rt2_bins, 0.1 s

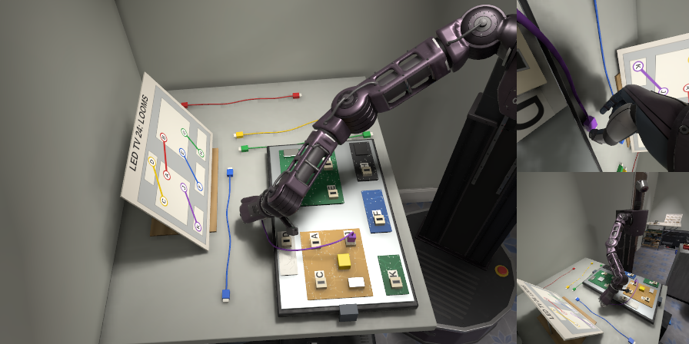R 493 -495 23, -52 -23 -82, 65 -73 -21, 19, tips 12 18 105, 12 62 106, 5 36 62, -8 33 56, -18 33 50. Base. Camera 1019 -71 1040, -50 -38 -78, -55 83 -6

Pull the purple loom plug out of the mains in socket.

0 128 128 126 128 128 128 197 128 128 128 128 128 128 128 128 128 128 128 128 128 128 128 128 128 128
